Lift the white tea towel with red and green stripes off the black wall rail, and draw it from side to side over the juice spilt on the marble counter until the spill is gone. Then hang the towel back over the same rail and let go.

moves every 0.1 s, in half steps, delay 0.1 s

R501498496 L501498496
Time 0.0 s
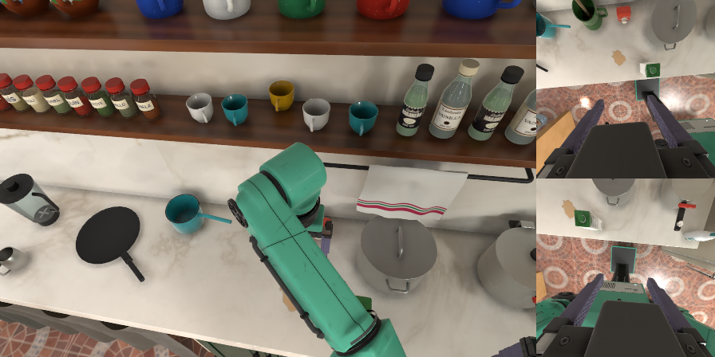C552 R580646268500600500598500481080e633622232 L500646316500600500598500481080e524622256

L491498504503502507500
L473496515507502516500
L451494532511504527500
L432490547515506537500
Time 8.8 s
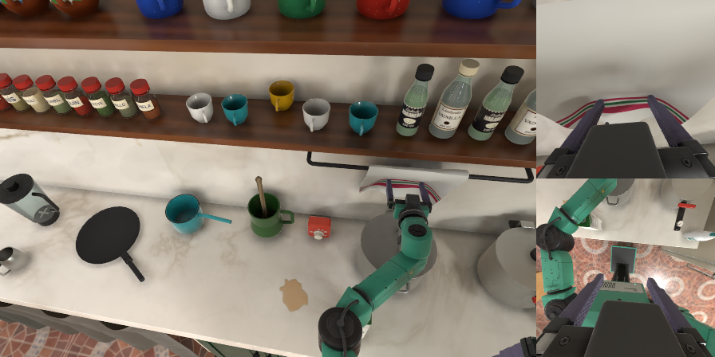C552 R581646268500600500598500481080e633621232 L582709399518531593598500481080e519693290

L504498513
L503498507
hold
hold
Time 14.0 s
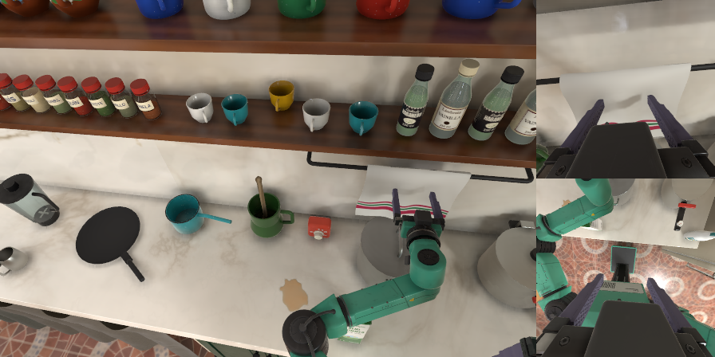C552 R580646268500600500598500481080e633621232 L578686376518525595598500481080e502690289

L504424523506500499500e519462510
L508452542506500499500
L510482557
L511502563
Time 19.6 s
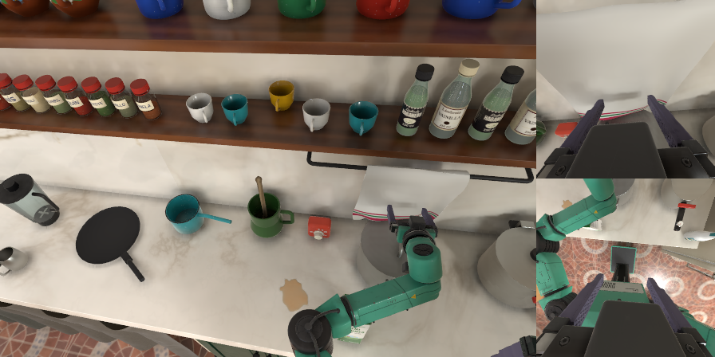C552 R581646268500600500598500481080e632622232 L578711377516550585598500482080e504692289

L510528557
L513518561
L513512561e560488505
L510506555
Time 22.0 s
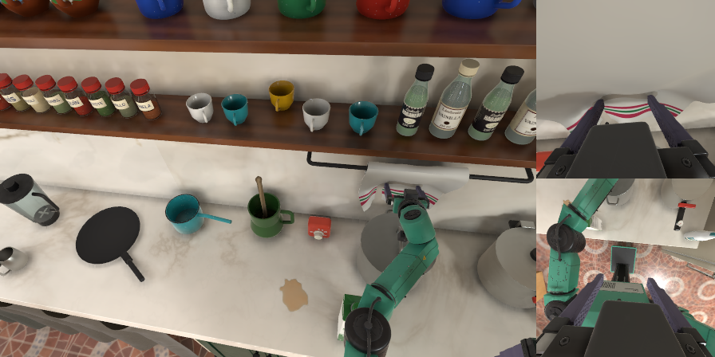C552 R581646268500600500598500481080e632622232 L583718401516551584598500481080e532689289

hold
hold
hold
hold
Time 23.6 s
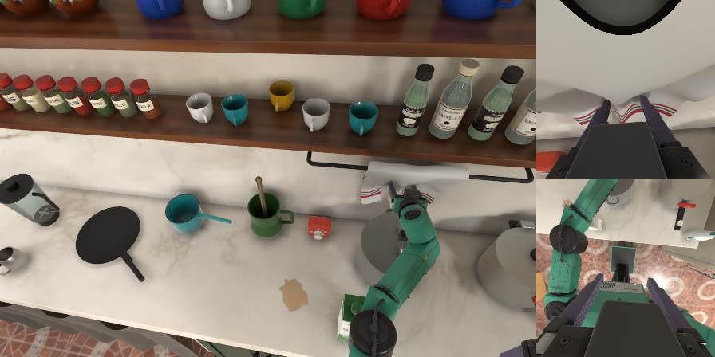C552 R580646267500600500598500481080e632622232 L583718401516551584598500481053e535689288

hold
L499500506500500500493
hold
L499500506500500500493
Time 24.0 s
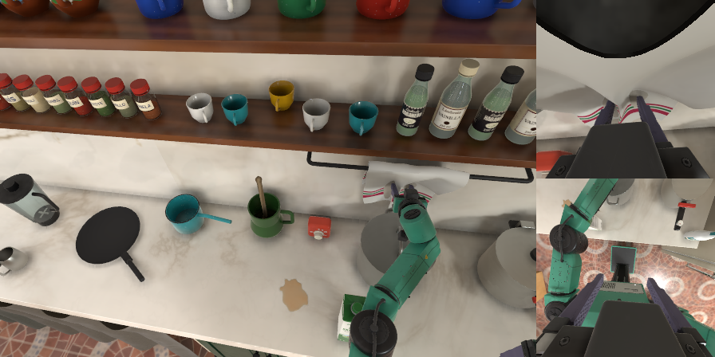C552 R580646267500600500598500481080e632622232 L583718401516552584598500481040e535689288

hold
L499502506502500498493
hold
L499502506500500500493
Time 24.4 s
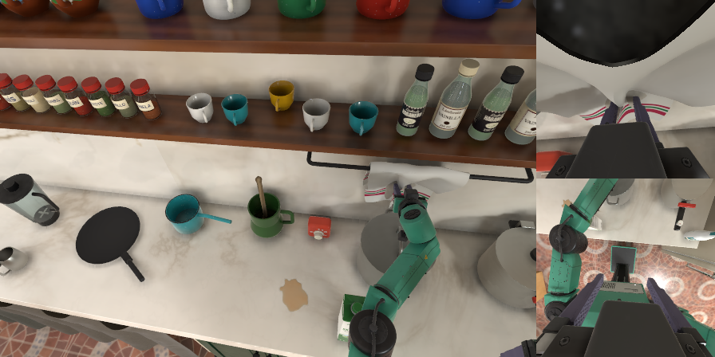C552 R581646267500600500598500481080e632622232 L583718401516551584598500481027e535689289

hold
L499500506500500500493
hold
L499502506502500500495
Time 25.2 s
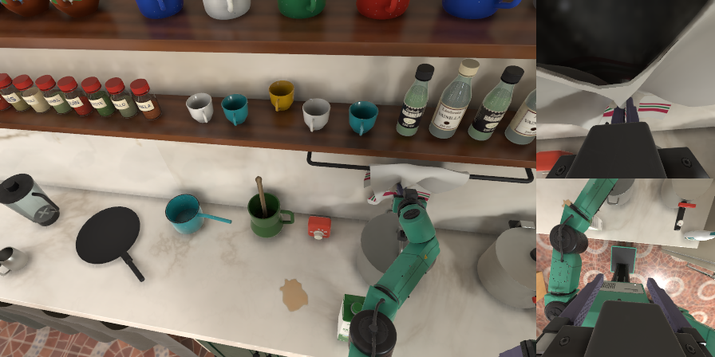C552 R580646267500600500598500481080e632622232 L583718402516552584598500482002e535689288

hold
hold
L501500504502500498504
hold
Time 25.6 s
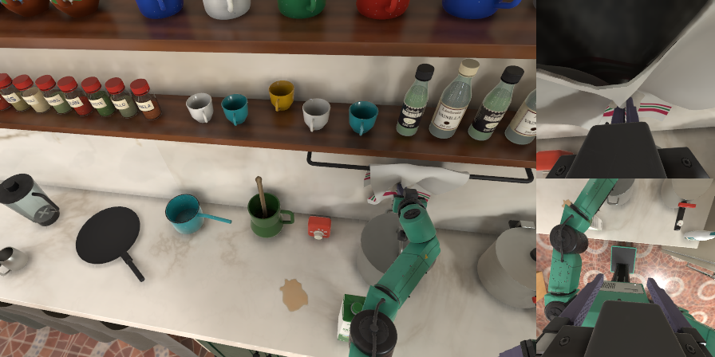C552 R580646267500600500598500481080e632622232 L583718402516552584598500482002e535689288

hold
hold
hold
hold
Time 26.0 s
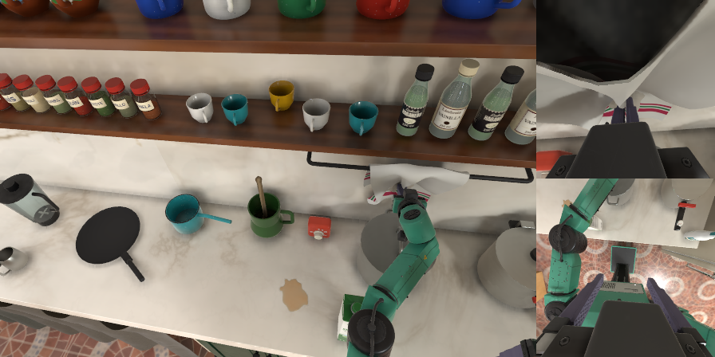C552 R580646268500600500598500481080e632622232 L583718402516551584598500482002e534689289

L503500505
hold
hold
hold
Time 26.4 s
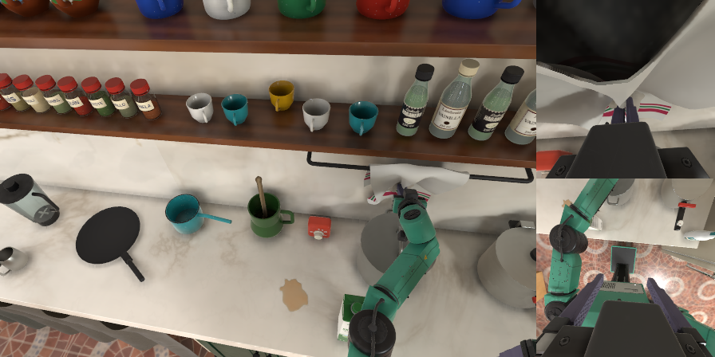C552 R580646267500600500598500481080e632622232 L583718402516551584598500482002e535689289

L499488492502502500500
L498474477504502499500
L492464464506500499500
L487452449508500499500
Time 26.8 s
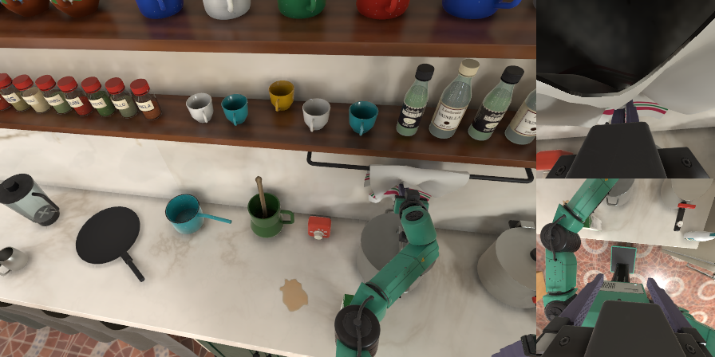C552 R581646269500600499598500481080e633622232 L583715399516550585598500481002e527690290

L483444436511502498500e423498500
L480444429513504496500e425496498
L478444433513504496500
L473444438511506498500
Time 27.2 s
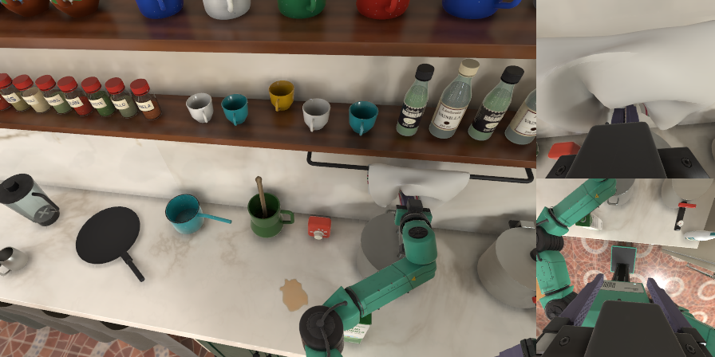C552 R580646267500600500598500482080e633622232 L579704386519542589598500479002e510690290

L464440442508508499500
L453432445506510499500
L447428445504512499500
L441426446502512498500e425468466
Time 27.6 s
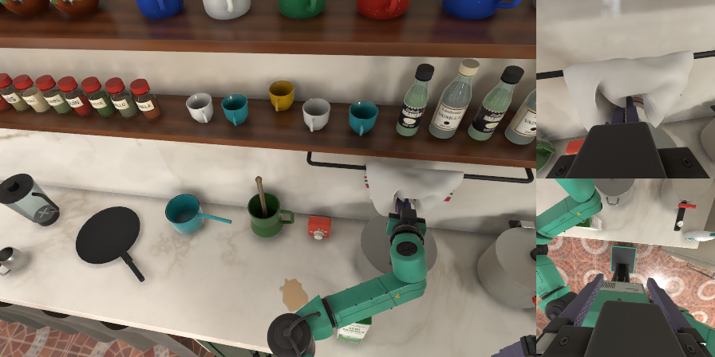C552 R581646269500600499598500481080e633622232 L570691374526536590596500473002e494688287

L436426450502512498500
L433428453502512500500
L432434459500514502500
L428438462498514502500
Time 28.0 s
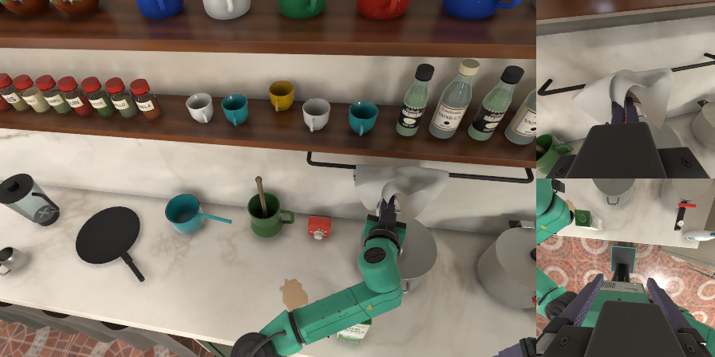C552 R580646268500600500598500481080e633622232 L556675364534535588593500464002e478682278

L425438466498514500500
L420442469496514501500
L414454468493514503500
L410472467491512504500
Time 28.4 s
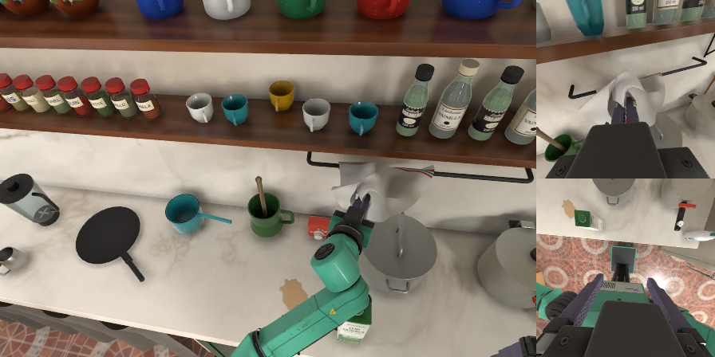C552 R580646268500600500598500481080e633622232 L538663358543537583589500454002e466676265

L410502469486510508500
L412532470482506511500
L424556470477504512500
L438576470475502516500
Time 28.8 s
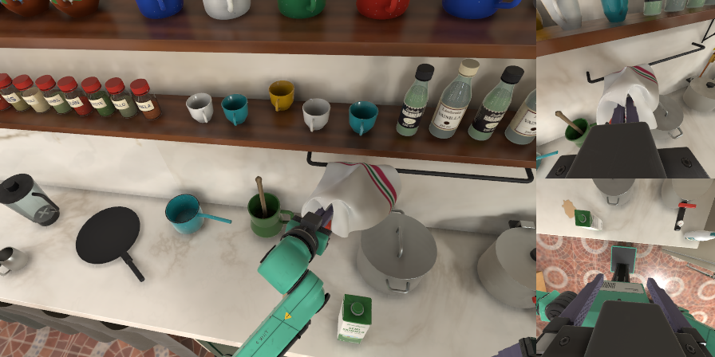C552 R580646268500600500598500481080e633622232 L518666352545548576586500449002e459675252

L457590468474502518500
L474598465475504516500
L491600462475504516500
L501600460474506518500
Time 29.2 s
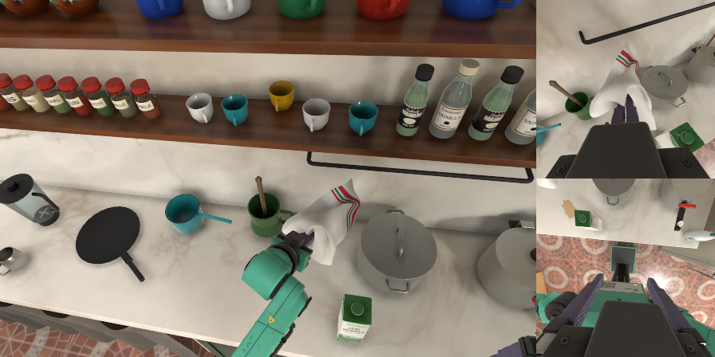C552 R580646268500600500598500481080e633622232 L509690344539568562585500447002e456675243

L507600461474506518500
L509600463475506514500
L508600465479504512500
L508598469481504513500
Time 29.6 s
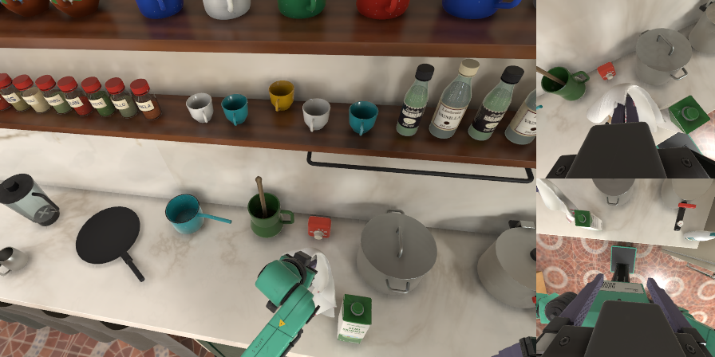C552 R580646268500600500598500481080e633622232 L510709338533581549582500443002e456675243

L507592475486504510500
L506586481490502508500
L505584485493500507500
L505582487495500503500
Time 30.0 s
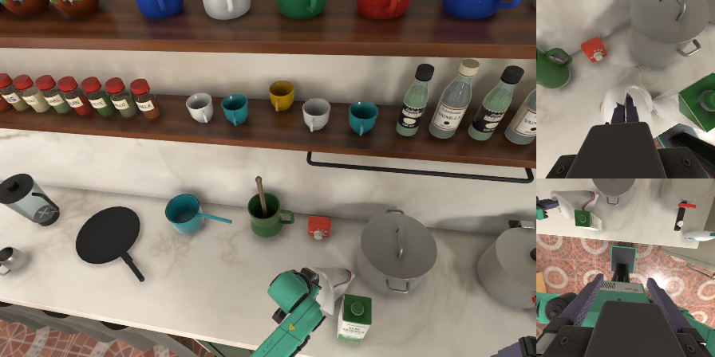C552 R580646268500600500598500481080e633622232 L511730333528588539581500442002e456677244

L504582489495500503500
L504584491
L504582491497500504500
L504578491497500504500
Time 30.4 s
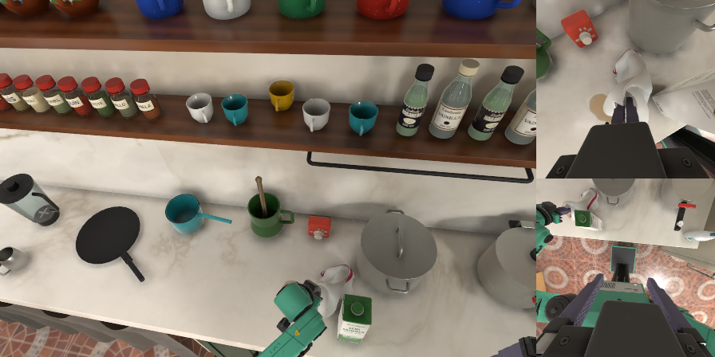C552 R580646268500600500598500481080e633622232 L512750331526590536581500442002e457680247

L503562492498500502500
L503542494
L501520494500500502500
hold
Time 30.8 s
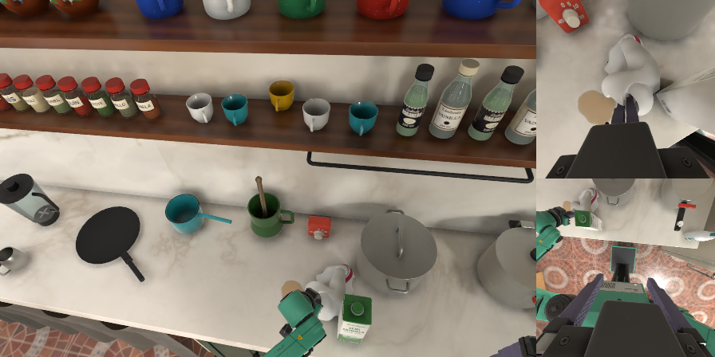C552 R580646268500600500598500481080e633622232 L512762330525590534581500442002e458683250

hold
hold
L502498498
hold
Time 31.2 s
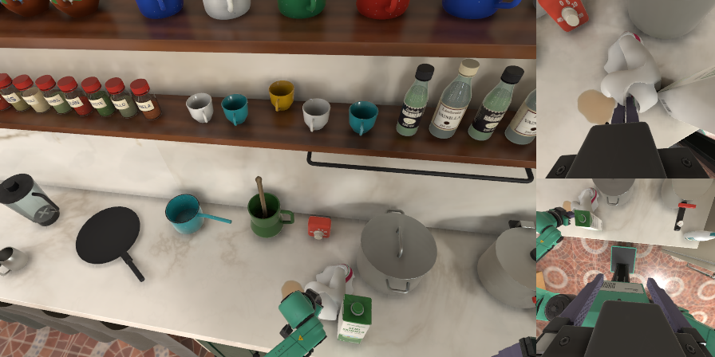C552 R580646268500600500598500481080e633622232 L512762330525591534581500442002e459684250

hold
hold
hold
hold
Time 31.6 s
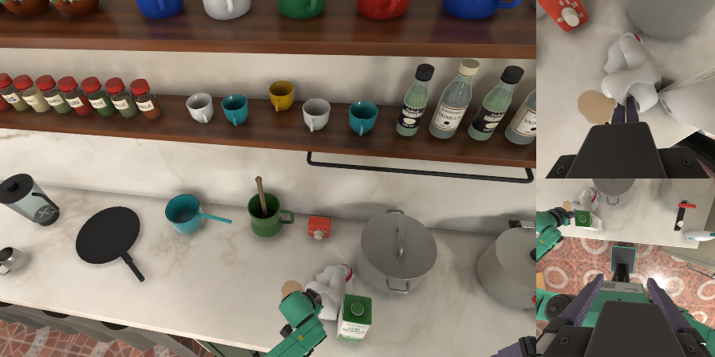C552 R580646268500600500598500481080e633622232 L512762330525591534581500442002e459684250

hold
hold
L482498501
L458496507
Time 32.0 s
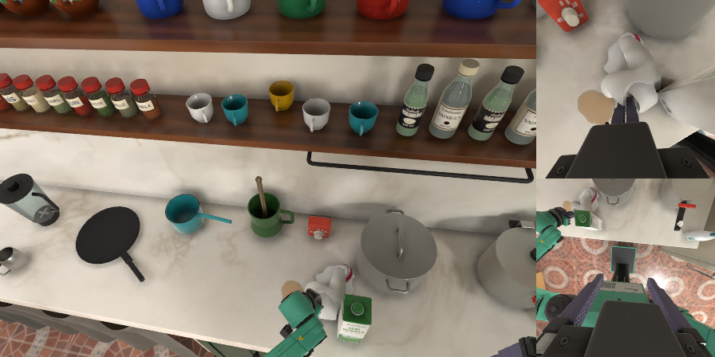C552 R580646268500600500598500481080e633622232 L512762330525591534581500441002e459684250

L437496509
L421496512
L414496513
L414496513
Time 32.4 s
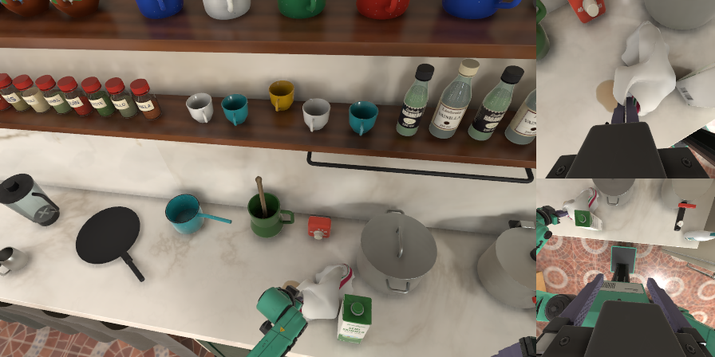C552 R580646268500600500598500481080e633622232 L496762333525591534581500441002e457681247

L416496513
L416496513
L414496513
L414494513
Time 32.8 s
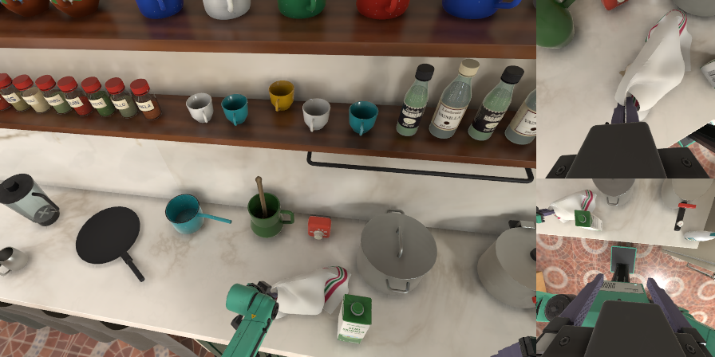C552 R580646268500600500598500481080e633622232 L477762337525590534581500441002e457680246

L414496513
L425496511
L476498500
L533500488
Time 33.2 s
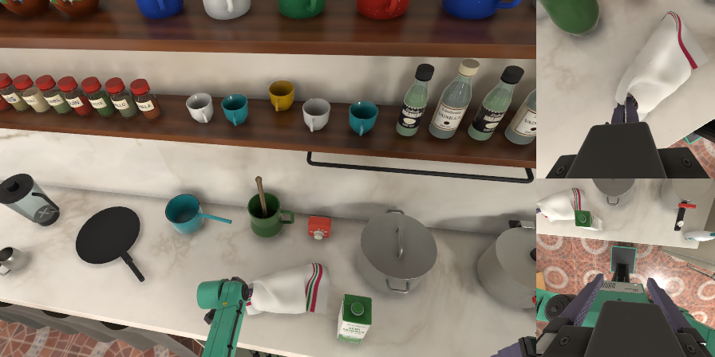C552 R580646268500600500598500481080e633622232 L460761340525590534581500441002e458682249

L569498478
L586498475
L590500474
L588502476
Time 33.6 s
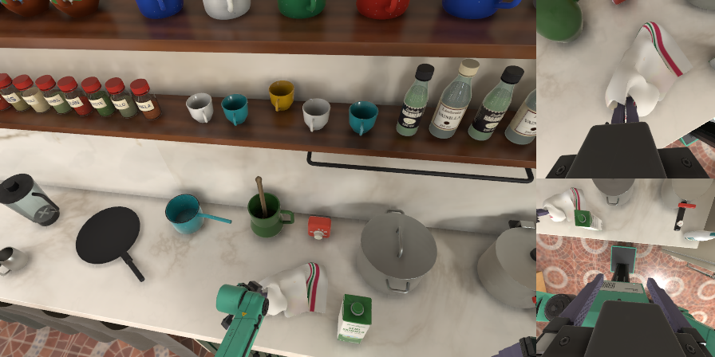C552 R580646268500600500598500481080e633622232 L475762336524591534581501442002e457680246

L587502479
L585500479
L588500477
L586500475
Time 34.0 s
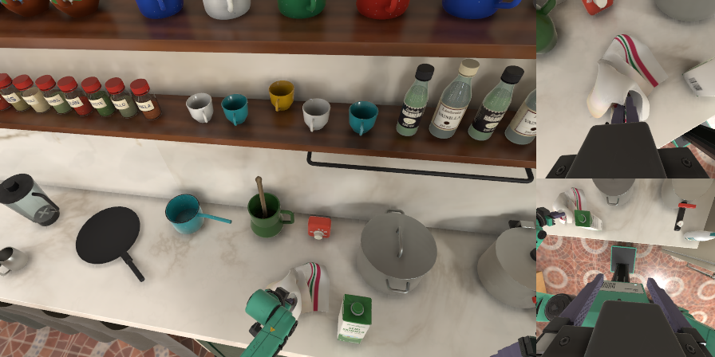C552 R580646268500600500598500481080e633622232 L494762331524591534581501442002e457679245

L569500478
L542498483
L487498495
L434498506
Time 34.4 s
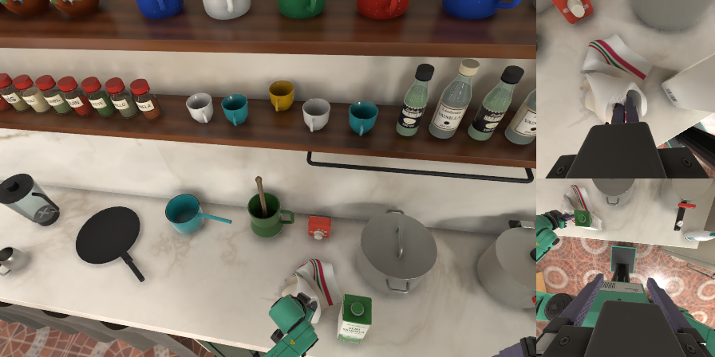C552 R581646268500600500598500481080e633622232 L506762327524591534581500442002e457681246

L413496510
L411494510
L413494510
L415496509
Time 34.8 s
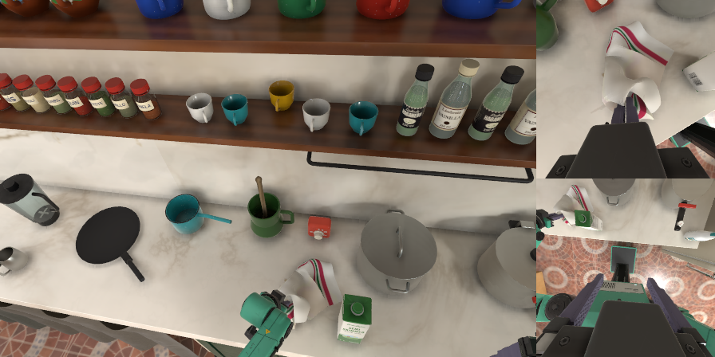C552 R580646268500600500598500481080e633622232 L486762330525590534581500441002e456678243

L417496509
L415494511
L415494511
L417496509
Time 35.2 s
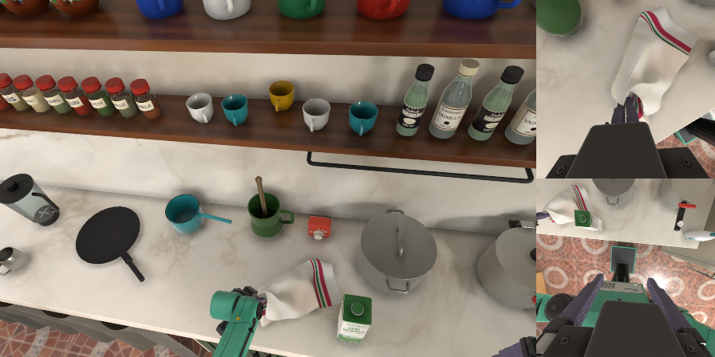C552 R580646268500600500598500481080e633622232 L467761333525590534581500441002e456677243

L436496506
L457496504
L478496500
hold
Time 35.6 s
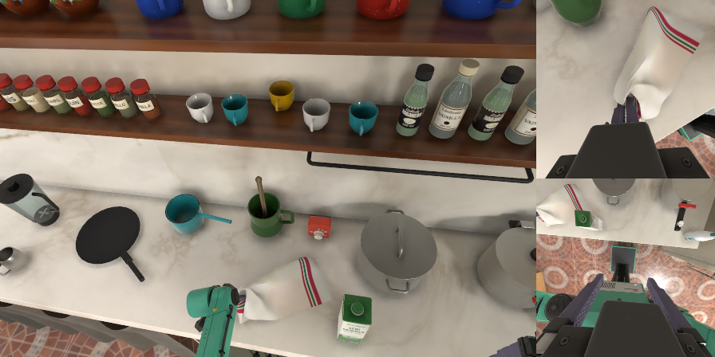C552 R580646268500600500598500481080e633622232 L454761335525591534581500441002e457680247

hold
hold
hold
hold
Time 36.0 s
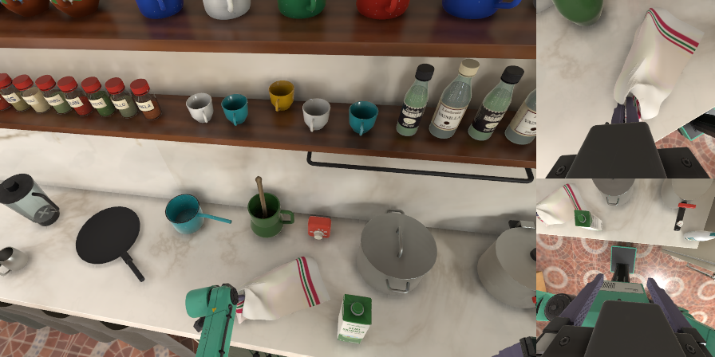C552 R580646268500600500598500481080e633622232 L454761335525591534581500442002e457680247

hold
L507482507504496503500
L513462517507492505500
L518442526511488508500
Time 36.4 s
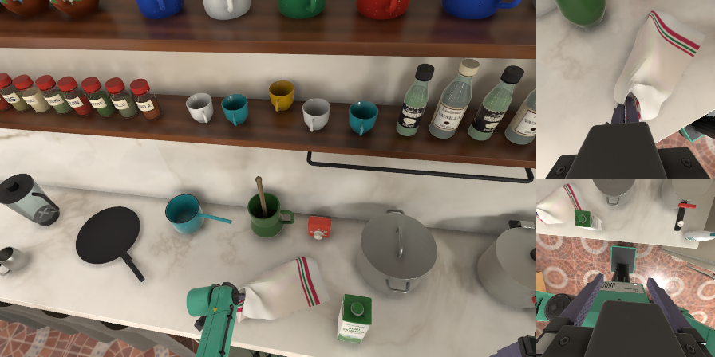C552 R580646268500600500598500481080e633622232 L455759337523590536582502443002e457680246

L522424533517484509500
L526412535523480508500
L530406536527480507500
L531404532530480505500
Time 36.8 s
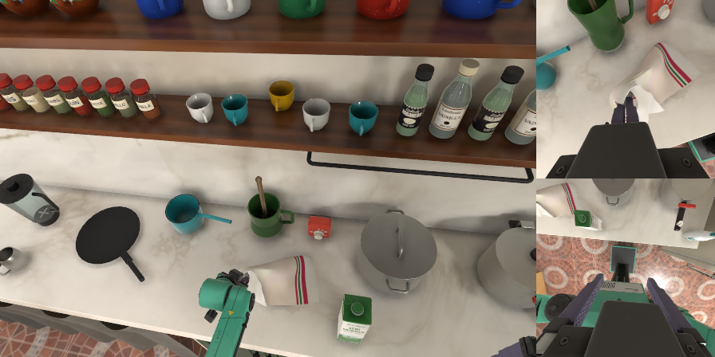C552 R580646268500600500598500481080e633622232 L460742344511586551588515456002e456675241

L529404530532480504500
L529408528533482500500
L530410526533486496500
L528410525534488494500
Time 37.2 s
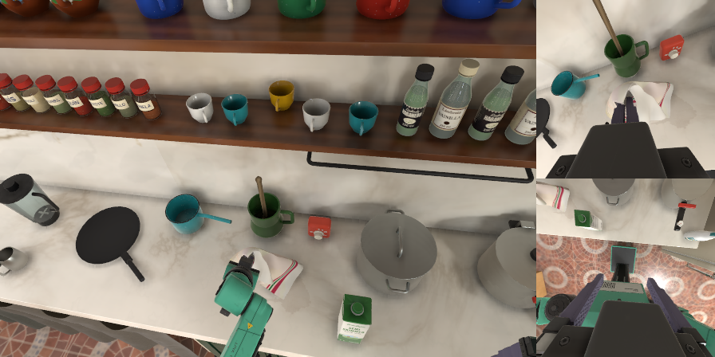C552 R580646268500600500598500481080e633622232 L466722351501572570593525473002e455671236

L526410523536488492500
L528412523536488490500
L528412523534490490500
L528412525535492488500
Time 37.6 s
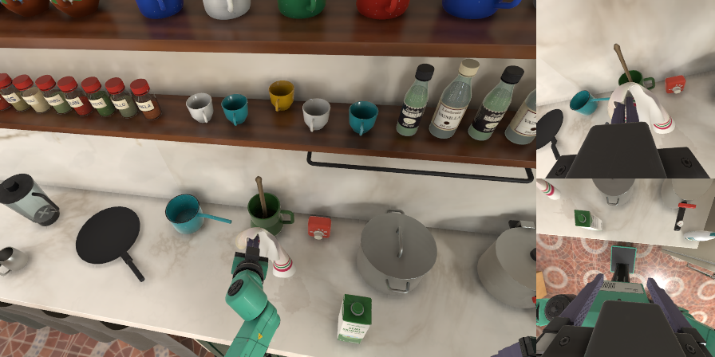C552 R580646268500600500598500481080e633622232 L472702357498551586597524488002e455669233

L526412525535494488500
L528412525535496488500
L527412527535496486500
L527410527535496484500
